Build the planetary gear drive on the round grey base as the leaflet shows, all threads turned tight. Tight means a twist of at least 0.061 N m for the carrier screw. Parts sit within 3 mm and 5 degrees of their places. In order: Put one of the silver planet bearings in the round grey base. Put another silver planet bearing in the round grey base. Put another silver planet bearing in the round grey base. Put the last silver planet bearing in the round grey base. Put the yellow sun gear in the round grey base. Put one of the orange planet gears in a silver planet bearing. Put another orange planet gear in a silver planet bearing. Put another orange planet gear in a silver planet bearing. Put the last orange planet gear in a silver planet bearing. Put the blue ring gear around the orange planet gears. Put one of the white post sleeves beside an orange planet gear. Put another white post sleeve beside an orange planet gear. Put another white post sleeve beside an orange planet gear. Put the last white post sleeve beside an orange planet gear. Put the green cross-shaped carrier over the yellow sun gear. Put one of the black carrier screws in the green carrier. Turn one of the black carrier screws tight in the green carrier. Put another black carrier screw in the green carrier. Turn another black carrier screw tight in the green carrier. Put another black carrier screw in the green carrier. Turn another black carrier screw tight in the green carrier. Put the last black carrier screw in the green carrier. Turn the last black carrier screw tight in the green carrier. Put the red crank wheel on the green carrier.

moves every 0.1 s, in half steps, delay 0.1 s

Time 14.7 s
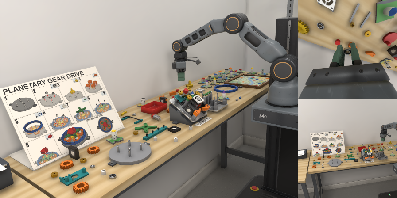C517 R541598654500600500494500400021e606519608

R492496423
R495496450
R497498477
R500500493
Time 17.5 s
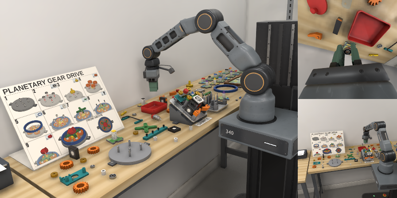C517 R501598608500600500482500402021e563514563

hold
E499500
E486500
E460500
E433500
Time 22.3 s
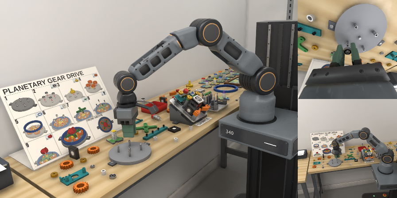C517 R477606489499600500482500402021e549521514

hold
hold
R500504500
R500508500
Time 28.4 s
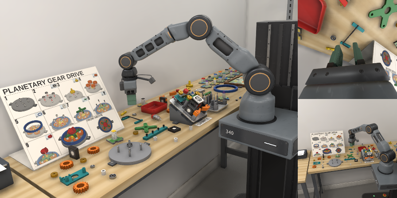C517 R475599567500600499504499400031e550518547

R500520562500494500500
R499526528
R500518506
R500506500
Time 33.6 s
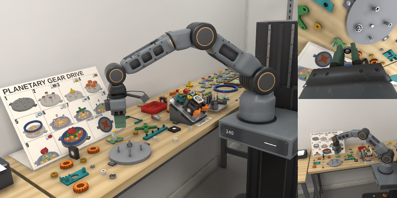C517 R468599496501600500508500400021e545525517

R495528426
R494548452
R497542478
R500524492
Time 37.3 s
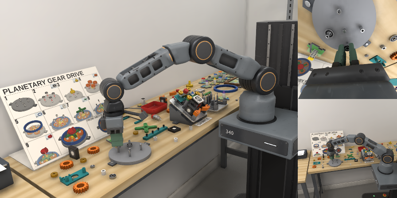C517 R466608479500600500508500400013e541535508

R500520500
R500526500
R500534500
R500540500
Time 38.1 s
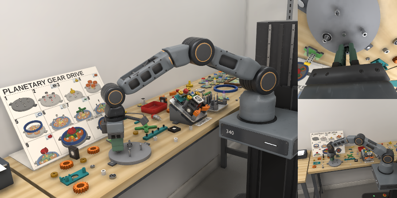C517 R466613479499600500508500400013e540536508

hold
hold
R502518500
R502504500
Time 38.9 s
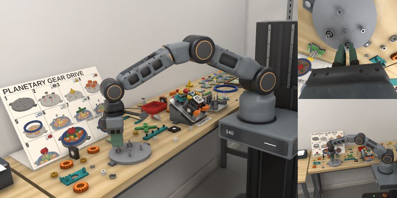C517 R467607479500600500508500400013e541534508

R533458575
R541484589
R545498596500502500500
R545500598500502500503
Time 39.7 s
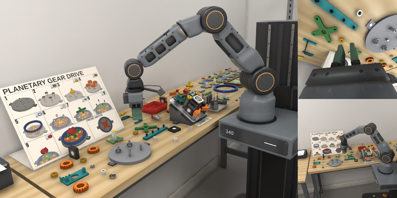C517 R484599518500600500505500400017e557511526

R545500598500502500500
R545500598500502500504
R545500598
R545500598502502498500
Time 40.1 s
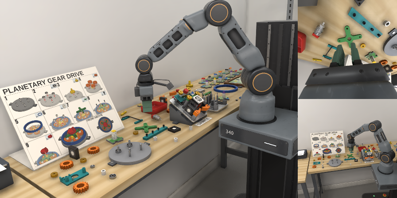C517 R494599539499600499504500400021e564505534

R545500598
R545498596500502500504
R545498598500502500500
R545500598
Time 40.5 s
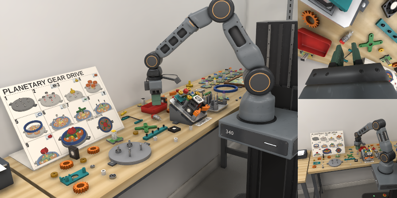C517 R504599560500600499503499400025e571503542

R545502598502502498500
R545500598502504500505
R545498598
R545500598500502500500
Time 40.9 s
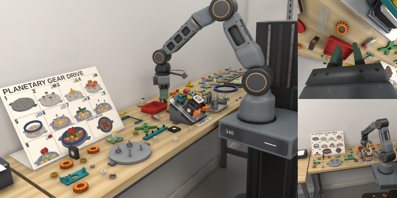C517 R514599582499600500501500400030e575502548

R545500598
R545500598
R545500598502502498500
R545500598
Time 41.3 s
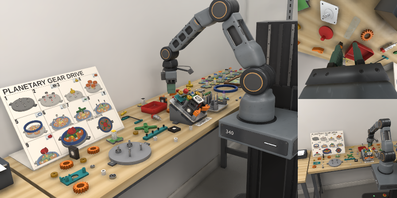C517 R524599603499600500500500400030e577503556

R545500598500502500500
R545500598500502500500
R545502598
R545502598502502500500
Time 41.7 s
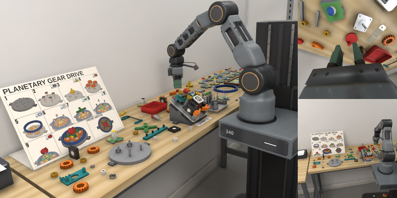C517 R533599624500600499498499400030e579506566

R545500598
R545500596500502498500
R545502596500502498500
R545502598502502500500
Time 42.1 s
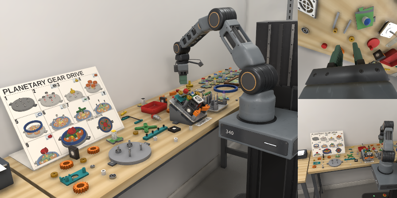C517 R543599645500600499497499400030e580513578

R545500598502504500500
R545500596
R543504592
R539510583
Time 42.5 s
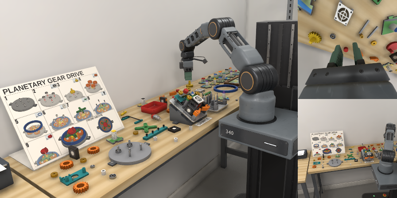C517 R553599667500600500495500400030e583524590

R526520557502502500500
R511526526
R502518506
R500506502500500500500
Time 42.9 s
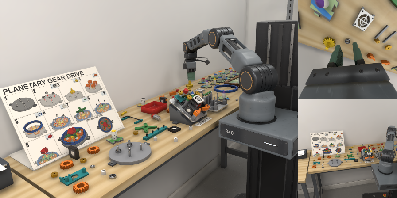C517 R558604677500600500495500400030e584536599

R500500500
hold
R498502498
R496508500
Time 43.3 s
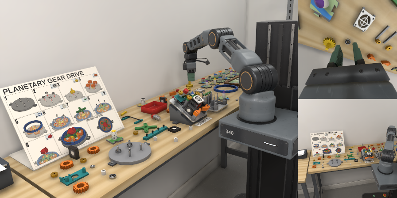C517 R558604677500600500495500400030e584536599

R494516502
R490532502
R486544502
R488546502
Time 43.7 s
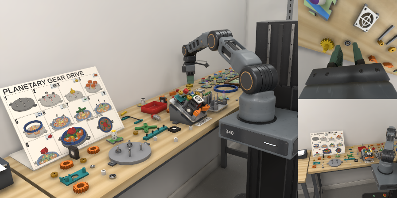C517 R556609677500600500495500400030e583538600

R492540502
R496522500
hold
hold
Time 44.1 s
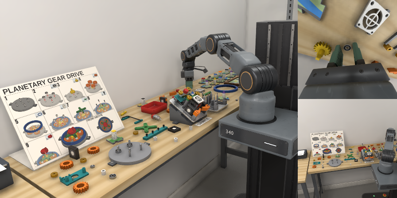C517 R554616678500600500495500400030e582543602

hold
R500506500
R500510500
R500512500
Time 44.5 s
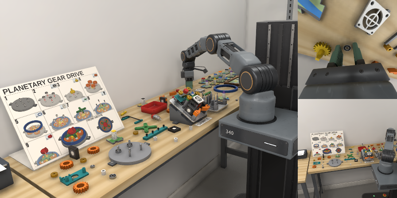C517 R554617677500600500495500400030e582543601

R502510500
R502510500
R500510500
hold
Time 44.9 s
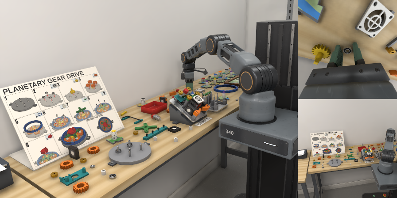C517 R555619678500600500495500400030e582544602

hold
R500504500500500500480
hold
hold
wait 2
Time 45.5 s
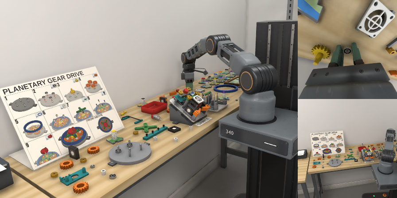C517 R555619678500600500495500400022e582544602

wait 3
R500498500
R500492500
R500478500
R498460498
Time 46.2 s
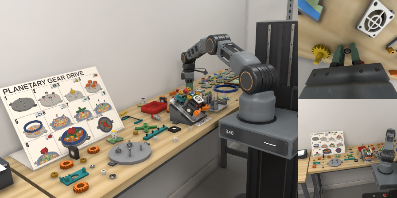C517 R555618678500600500495500400021e582543602

R494434490
R487416474
R474428445
R463454421
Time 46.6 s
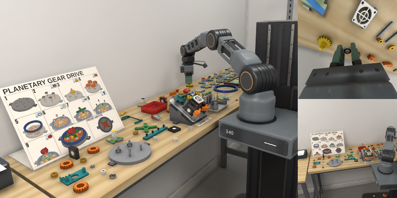C517 R553605675500600500495500400021e582535598

R457480406
R455494402
R453500402
R453500402
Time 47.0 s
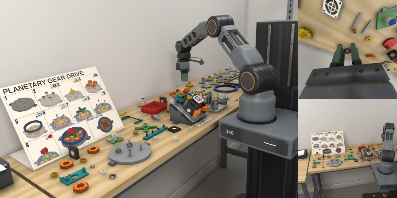C517 R545599656500600501494501400021e580520585

R453498400
R453498400
R453500400
R455500402
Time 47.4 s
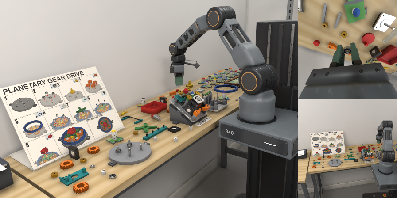C517 R535599634500600500494500400021e578511573

R455500402
R455500400
R458500398
R460498399
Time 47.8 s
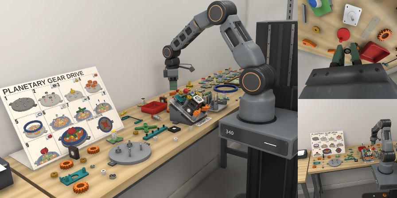C517 R525600612500600500494500400021e576506562

R459498401
R459500401
R461500399
R464500397
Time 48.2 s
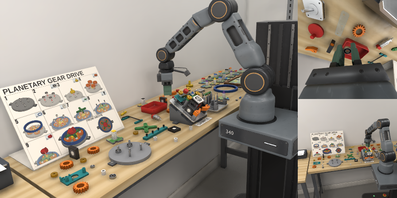C517 R517600590500600500494500400021e575503553

R464500397
R464498397
R466500397
R468500397
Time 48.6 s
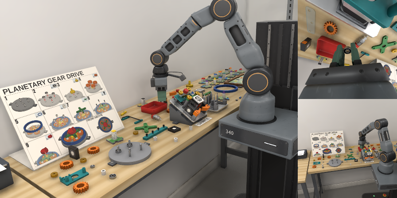C517 R509599567500600500494500400021e574501544

R468500395
R468500395
R470500395
R470500395
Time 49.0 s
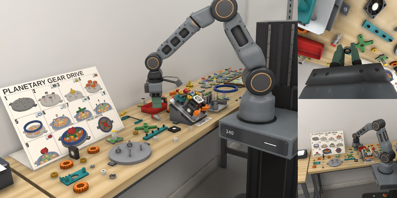C517 R502599545500600500494500400021e571502537

R472500395
R472500393
R472500393
R472502395
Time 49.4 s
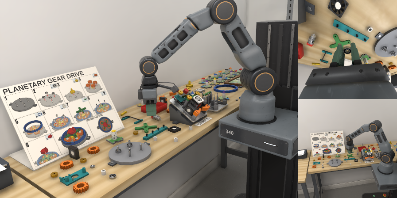C517 R497599521500600500494500400021e567504529

R474502395
R474500393500500502500
R474500393
R473506399
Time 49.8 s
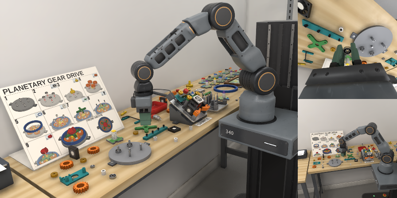C517 R491599498500600500494500400021e561509520

R479530421
R486550447
R493542476
R496524494
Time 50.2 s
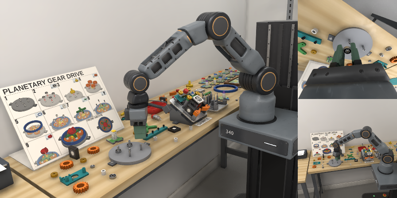C517 R487605481500600501494501400021e555517511

hold
hold
R500500500
hold
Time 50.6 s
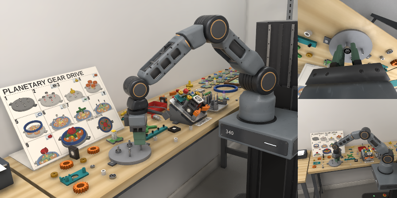C517 R486608480500600500494500400021e554518510

hold
R502504502
R504508502
R502508502
R500508500
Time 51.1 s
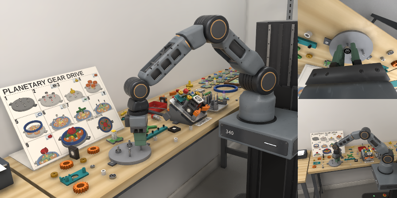C517 R487610480500600500494500400021e553518510

R500508500
R500508500
R502512500
R502514500
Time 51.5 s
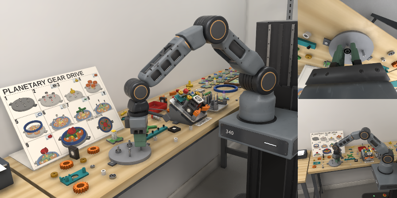C517 R486610480499600500494500400021e553519510

hold
R502512500
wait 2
R502506500500500498510
R502502500500500498507
R502500500
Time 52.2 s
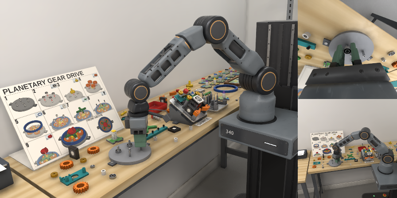C517 R486611480499600500494500400021e553519510

hold
hold
hold
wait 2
R498492500
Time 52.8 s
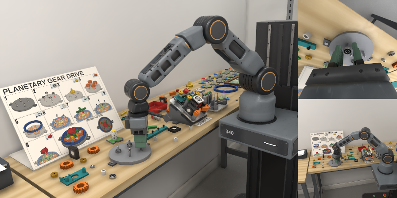C517 R487611480500600500494500400028e553519510

R498484500500500500485
R498486500
hold
hold
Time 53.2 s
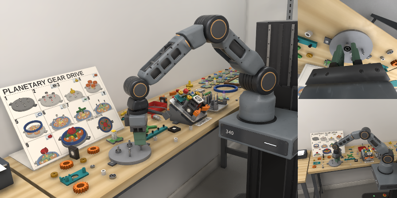C517 R486609480500600500494500400018e554518510

hold
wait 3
R500506500
R500512500
R500516500
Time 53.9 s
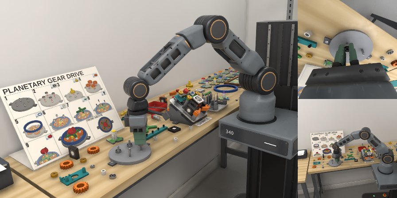C517 R486609480500600500494500400013e553518510

R500522500
R500528500
R502532500
R502536500
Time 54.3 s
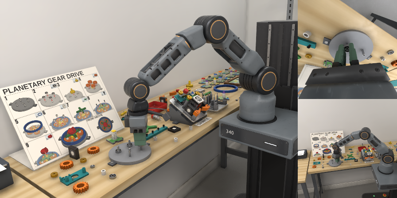C517 R486610480499600500494500400013e553519510

R502540500
R502540500
R502538502
R502538502
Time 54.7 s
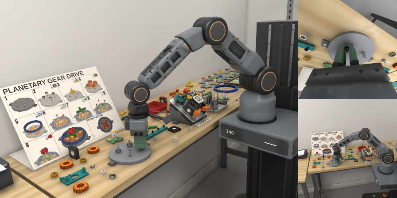C517 R486613480499600500494500400013e552520510

R502536500
hold
R502530500
hold
hold
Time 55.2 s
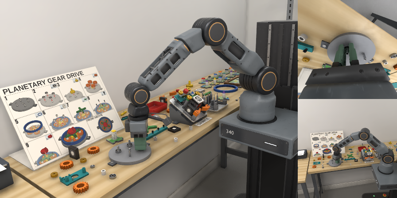C517 R486614480499600500494500400013e552520509

R502520500
R502506500
R502480500
R502450500
R500430500
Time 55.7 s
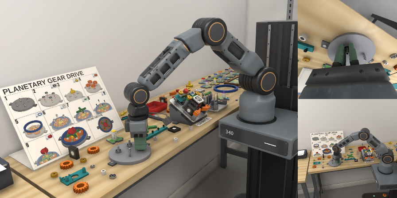C517 R486613480500600500494500400013e552520510

R500432500
R500450500
R500470500
R500488500
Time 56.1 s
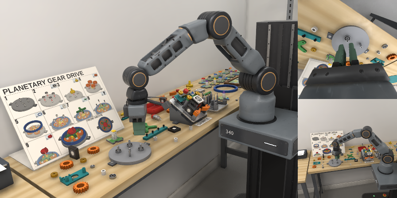C517 R487599480500600500494500400013e557515511

R498496500
hold
hold
B501500501
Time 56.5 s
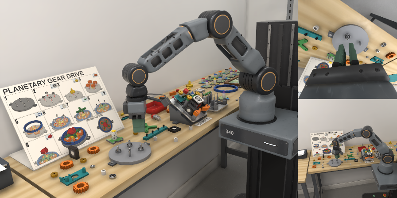C517 R486597480500600500494500400013e557514512

B509500511
B523501527
R498502496 B533501541
R500502494 B534501540
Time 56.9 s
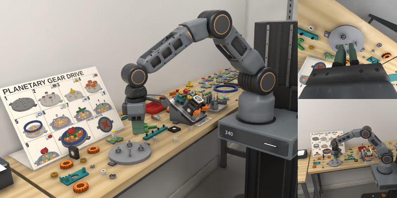C517 R486597473500600500498500400013e555514507

B524501528
hold
R499498506
R499498506
